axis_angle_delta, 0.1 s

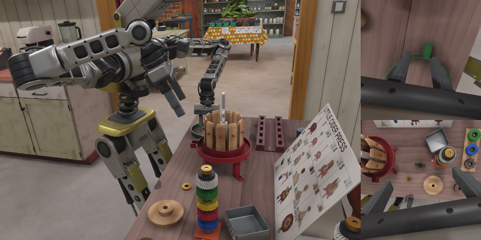R 426 -296 1126, 37 20 -91, 49 -87 0, 110. L 278 153 812, 7 -25 -97, -97 -26 0, 37. Base. Camera 802 -896 1394, -49 77 -41, 86 51 -6

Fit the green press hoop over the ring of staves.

right position: 0.0 0.0 0.0
left position: -0.5 -1.5 0.0; rotation: 0.07 -0.52 -0.85 0.1
base: 0.0 0.0 0.0
